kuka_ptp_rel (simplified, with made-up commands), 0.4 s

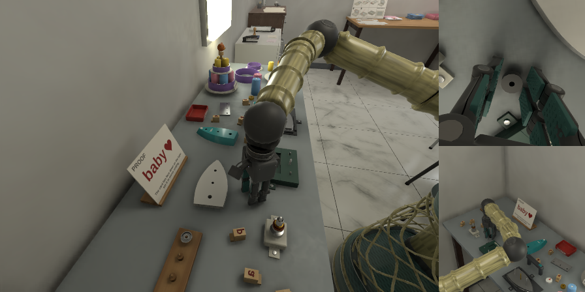R joints 115 43 67 99 -73 -81 -135, 768 -200 821, 0 0 -100, 11 -99 0, 34. Torso joints 411. Camera 921 113 1279, -14 -75 -65, -98 20 -2

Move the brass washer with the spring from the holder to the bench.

PTP_REL {A1 3.25, A2 -1.53, A3 0.86, A4 -1.30, A5 3.09, A6 -2.80, A7 10.12}
GRIP(28.7)
SET_torso({t1 0.8})
